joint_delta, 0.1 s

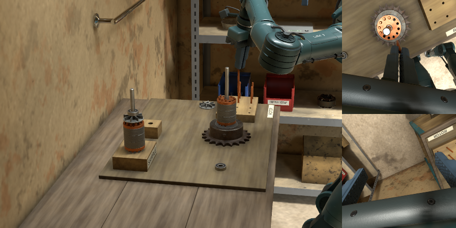R joints 148 54 -108 124 -47 97 -113, 289 -202 1194, 0 0 -100, 0 100 0, 110. L joints 93 68 -74 128 -85 93 36, 379 241 1074, 20 -10 -97, -43 -90 1, 4. Torso joints 413. Base. Camera -180 1789 1579, 42 -82 -38, -89 -45 -2

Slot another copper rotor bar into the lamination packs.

L480531497468484489435496
